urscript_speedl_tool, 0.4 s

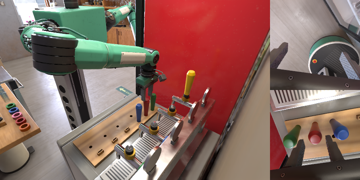R 57 439 613, 0 100 0, -66 0 -75, 44. L 54 599 1249, 0 100 -1, 2 -1 -100, 110. Base. Camera 1431, 0 55 84, 100 1 0

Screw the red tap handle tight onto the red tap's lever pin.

speedl(in_tool([0.001, 0.002, 0.012, 0.00, -0.01, 0.00]), a=5) # right
rq_move(153) # right
speedl(in_tool([0.000, 0.000, 0.000, 0.00, 0.00, 0.00]), a=5) # left
rq_move(0) # left
set_base([0.000, 0.000, 0.000])
